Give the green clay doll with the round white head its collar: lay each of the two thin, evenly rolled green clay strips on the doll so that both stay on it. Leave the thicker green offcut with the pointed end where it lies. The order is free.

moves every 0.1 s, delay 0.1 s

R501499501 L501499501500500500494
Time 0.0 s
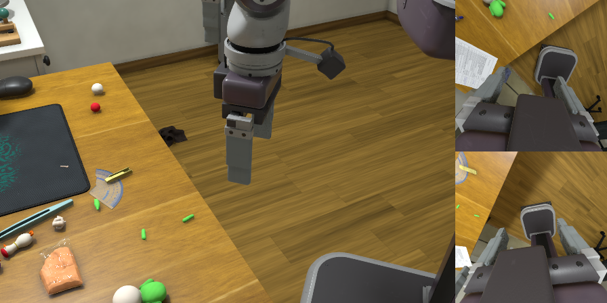C537 R499579453500600500532500595094e546470461 L509589369500600500531500595094e536468375

L497502504500502501500
L491508508500505501488
L484516513501508501500
L477523519502511502485
L471530523502515503500
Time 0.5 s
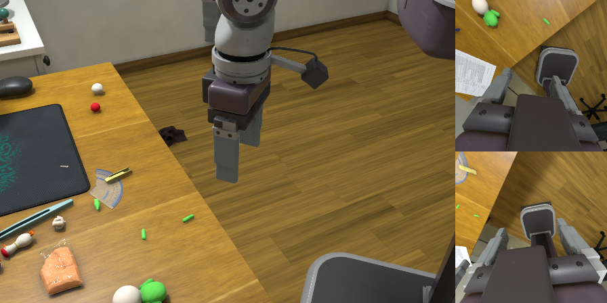C537 R499578453500600500532500595094e545470461 L503594373499600501539500592063e532471376

L468536526502517503483
L468542526502518504500
L470545525502519504500
L476544521502518504500
L483539516502515504500
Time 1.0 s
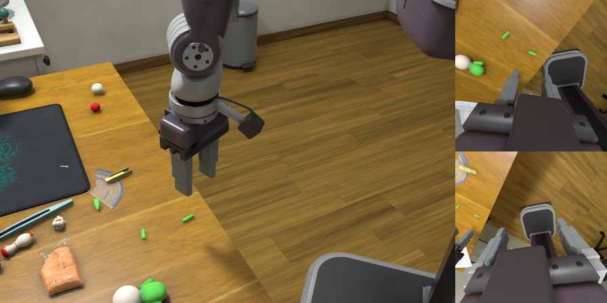C537 R499578453500600500532500595094e546470461 L487616386496600505565499576044e519492382

L489530510502510503500
R502499500 L494521506501505502500
L497512503
hold
hold
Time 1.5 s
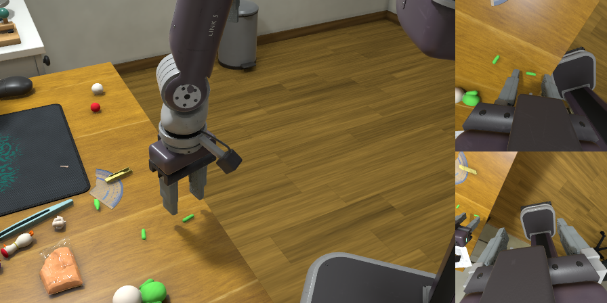C537 R499578453500600500532500595094e546470461 L482629389494600507574500567044e515507385

hold
hold
hold
L502498501
hold
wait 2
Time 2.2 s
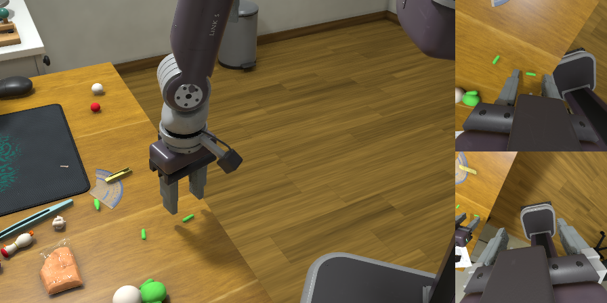C537 R499578453500600500532500595094e546470461 L482628390493600507574500567044e515507385

L501506501500501500485
L501513502500502500500
L502515502500502500500
L501513502
L501510501
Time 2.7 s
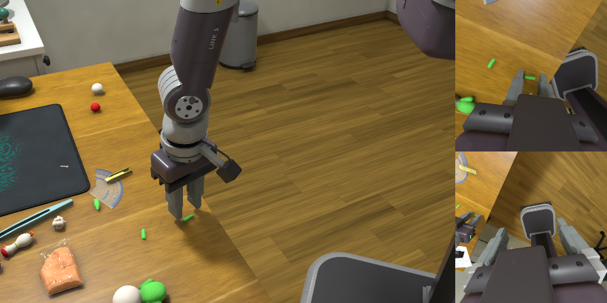C537 R499579453500600500532500595094e546470461 L483633390494600507575500566029e515512385

L501507501
L501505500
L501503500
L501501500
hold
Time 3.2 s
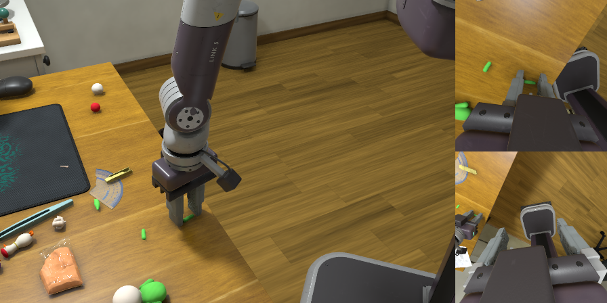C537 R499578453500600500532500595094e546470461 L483637390494600507575500566029e514516385

hold
hold
L501499501500501500492
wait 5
L500495500
L500490499500498501500
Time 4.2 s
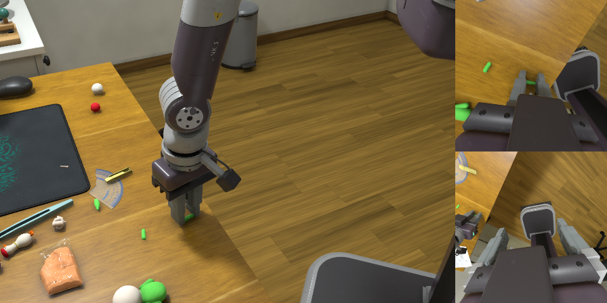C537 R499578453500600500532500595094e546470461 L483637390494600507576500565021e514516385

L499482495499492505500
L497477490497484509500
L492474478496474514500
L488475465498466518500
Re499500500 L487481455501463521500e522493481
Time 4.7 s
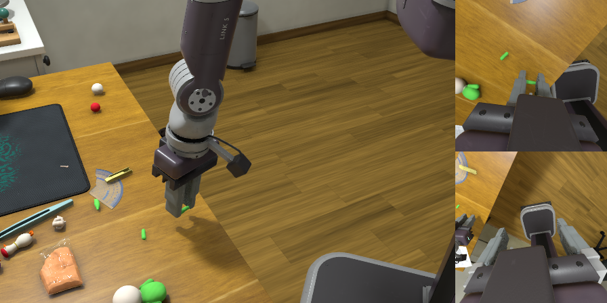C537 R499578453500600500532500595094e546470461 L480628385481598501559510580021e516506384

Re498500500 L486488450504463523500e524505478
L486494449507463523500e515511477
Re499502500 L487498449508464523500e506515477
L489501455507469520500
L491502463506475517500
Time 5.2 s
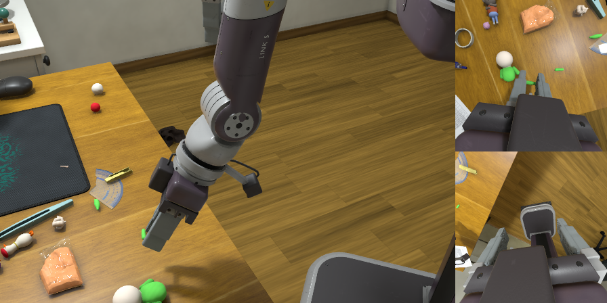C537 R499578453500600500532500595094e546470461 L473623360449585486493512599021e525508373

L494502473504482512500
L497502482503488508500
L499501491501494505500
L501500497500498502500
hold
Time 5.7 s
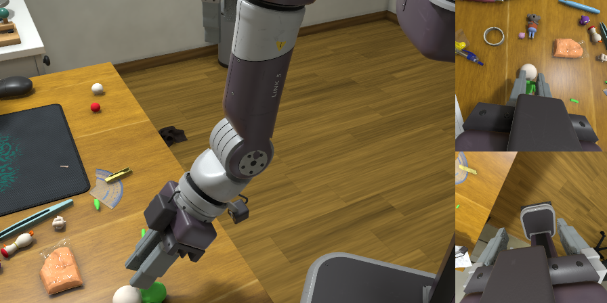C537 R499578453500600500532500595094e545470461 L470624347439575476463500593021e526514368

hold
L501504500
L501509499
L501511498500499500500
L501509499
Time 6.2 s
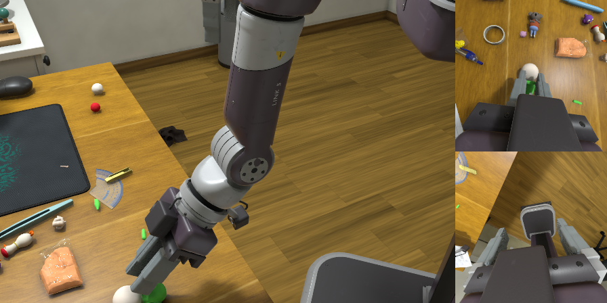C537 R499578453500600500532500595094e545470461 L470627347439575475463500593021e525517367

L501507500
L501505500
L501503500
hold
L501500501
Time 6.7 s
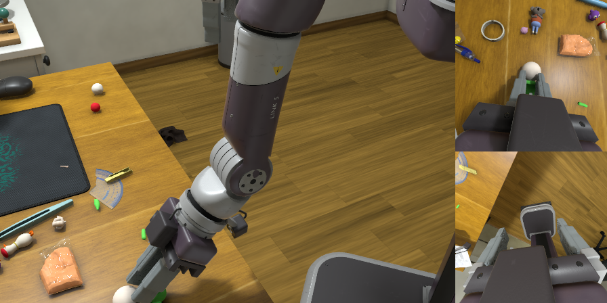C537 R499578453500600500532500595094e545470461 L470631346439575475462500592021e525521367

L501500501
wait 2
L501499500500500500503
hold
L501499501500500500505
L501499501
hold
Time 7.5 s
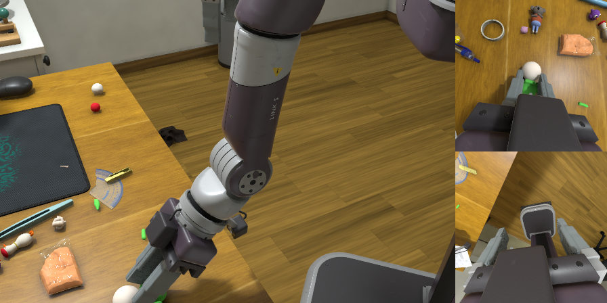C537 R499579453500600500532500595094e545470461 L470631346439575475462500592029e525521367

hold
L501495500500500500508
L501491501
L500486504502502498500
L499483509504504495500
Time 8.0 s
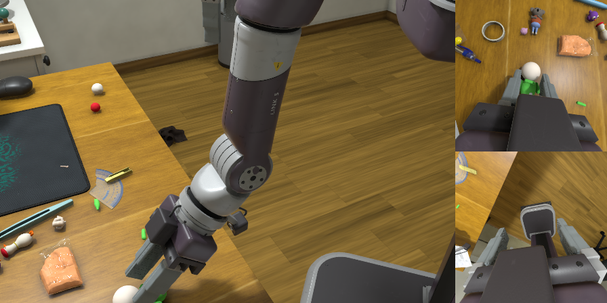C537 R499579453500600500532500595094e545470461 L470629347440576475462500593037e525519367

L498483517507506491500
L496485525510507488500
L495490529509507486500
L495496531506505484500
L495502533504504484500
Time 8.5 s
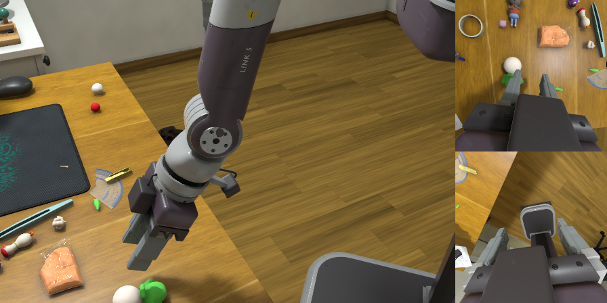C537 R499578453500600500532500595094e545470461 L467622357453588491471494596037e523508368

L495506533503504484500
L497507527502503486500
Re499501501 L498507522502503489500e460494509
Re500501500 L499506519501502491500e462496508
Re501501500 L500507517501502491500e469501510
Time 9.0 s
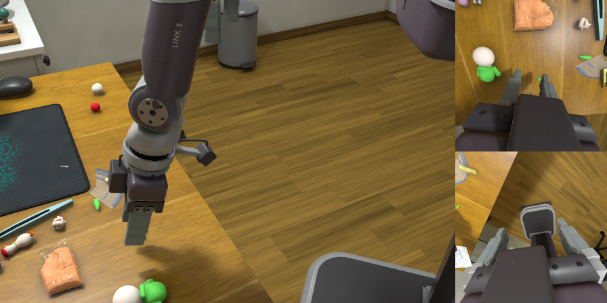C537 R499578453500600500532500595094e546470461 L465626371476597497475497597037e507506375

Re501502500 L498508518500502491500e480507512
L498509516500502492500
L498506513500502495500
L499503508500501497500
hold
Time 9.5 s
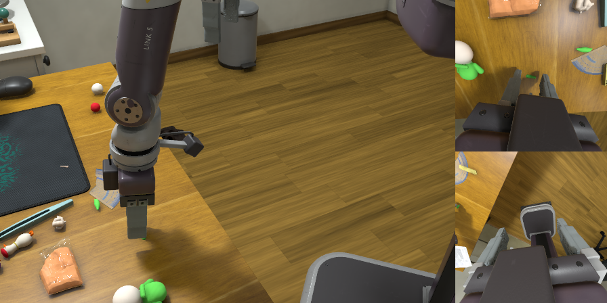C537 R499578453500600500532500595094e546470461 L464631378490599498478500598037e498509380

hold
hold
hold
L501504500500501500491
L501510500
L501511499500501500500
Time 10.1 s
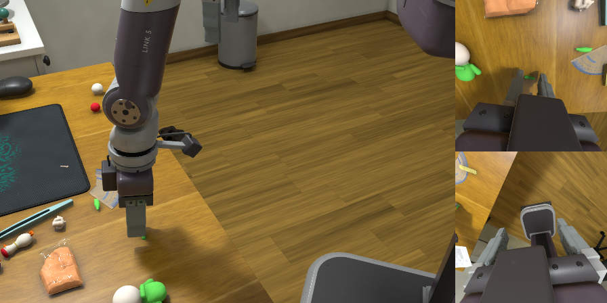C537 R499578453500600500532500595094e546470461 L464632378491600498479500598028e498511381

L500509499500501501500
L500506500
L501504501
L501502501
hold
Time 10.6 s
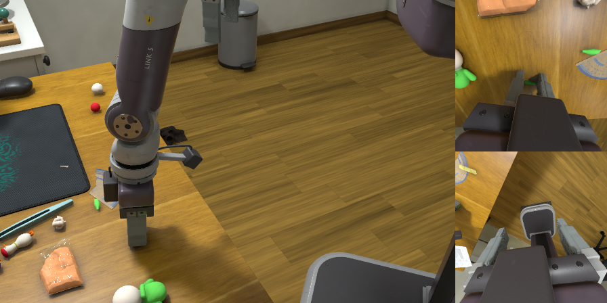C537 R499578453500600500532500595094e546470461 L464637378490599498480500598028e498516380

hold
L501499500500500500493
hold
hold
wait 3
L501495501
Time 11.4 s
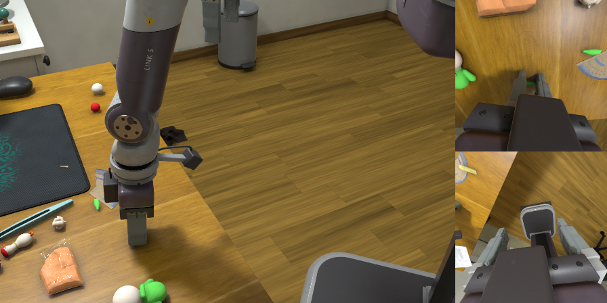C537 R499578453500600500532500595094e546470461 L464637378490600498480500598021e498516380

L501490500500500501500
L501481496500499506500
L502475490501498511500
L504473480499496515500
L507475470497495518500
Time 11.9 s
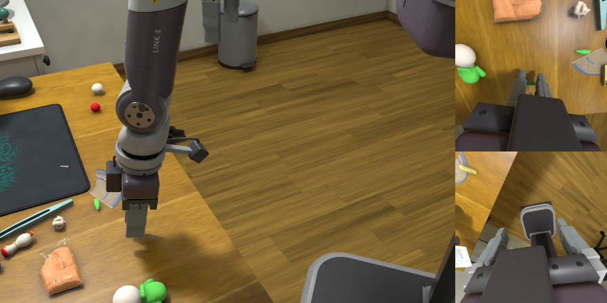C537 R499579453500600500532500595094e546470461 L464629375479598499478497597021e499508379

L510480461494494520500
L512486455492493522500
L512493454491492521500
L511499460491492518500
L509503470492493514500
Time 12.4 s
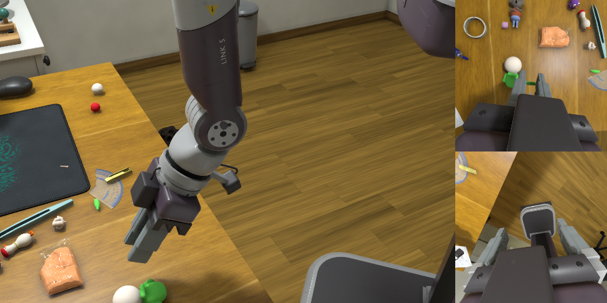C537 R499578453500600500532500595094e546470461 L469622354448584484467498595021e503503366

L506503480494495510500
L504503489497497506500
L502501496
hold
hold
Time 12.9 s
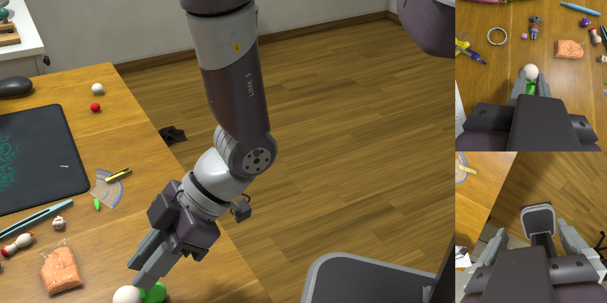C537 R499578453500600500532500595094e546470461 L471623347439575475462500592021e505511361

hold
hold
hold
L502504501
L502510501
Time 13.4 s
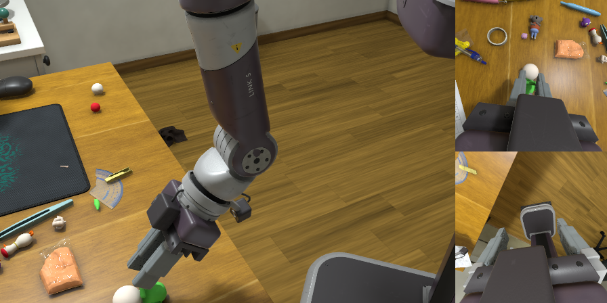C537 R499578453500600500532500595094e546470461 L471623347439575475462500592021e505511361

L502511501499501500500
L502509501
L502507501
L502505501
L501503501
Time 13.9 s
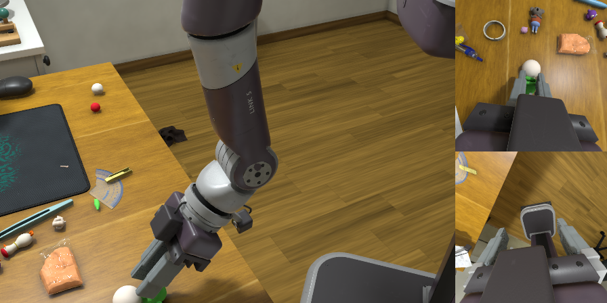C537 R499578453500600500532500595094e546470461 L471629347439575475463500593021e505516361

L501502501
hold
L501499500
L501499500
hold
L501499500500500500503
hold
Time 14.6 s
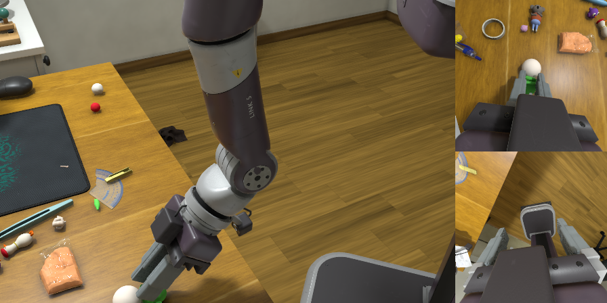C537 R499578453500600500532500595094e546470461 L471630347439575475463500593022e505518361

L501499501500500500505
hold
hold
hold
L501492500500500501511
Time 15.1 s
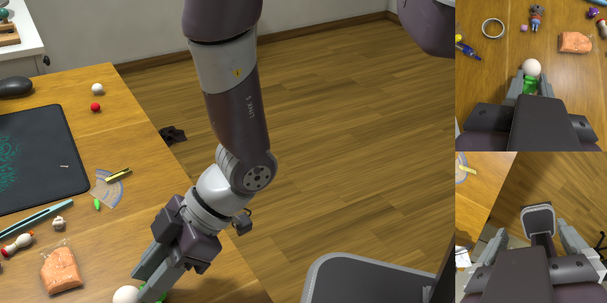C537 R499578453500600500532500595094e546470461 L471630347439575475463500593030e505518361

L502483501500500501536
L504472502500500500500
L507464504500500500528
L511458506
L515458508
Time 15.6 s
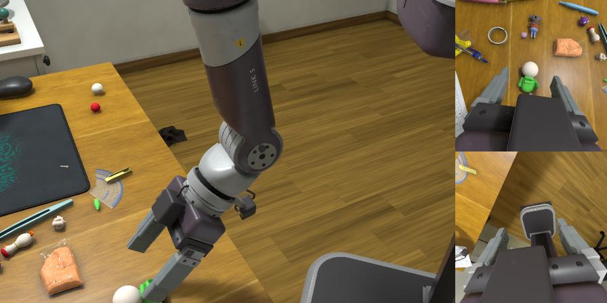C537 R499579453500600500532500595094e546470461 L473620348439575475463500593094e505508362

L515466508
L513476507
L508487504
hold
L501499501
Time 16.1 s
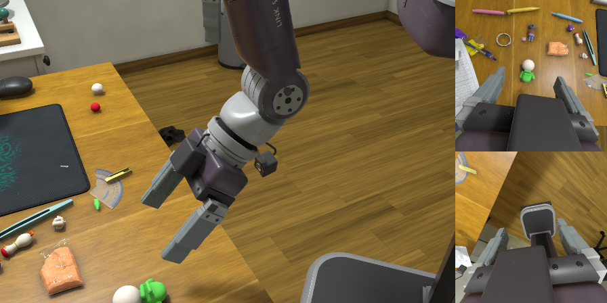C537 R499578453500600500532500595094e546470461 L479605351439575475463500593094e508493364

hold
hold
hold
hold
hold
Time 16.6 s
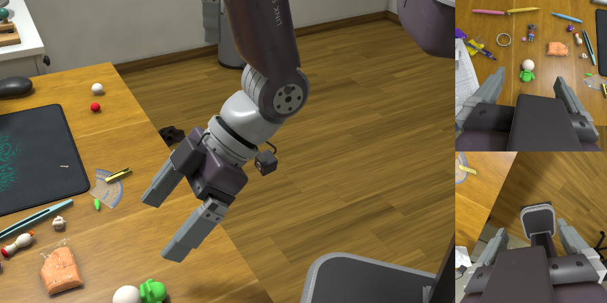C537 R499578453500600500532500595094e546470461 L479605351439575475462500593094e507493364

hold
hold
hold
hold
hold
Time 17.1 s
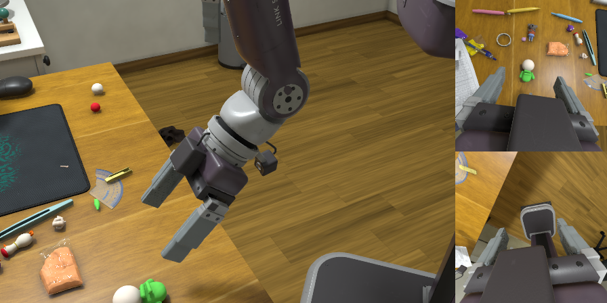C537 R499578453500600500532500595094e546470461 L479605351439575475463500593094e507493364

done
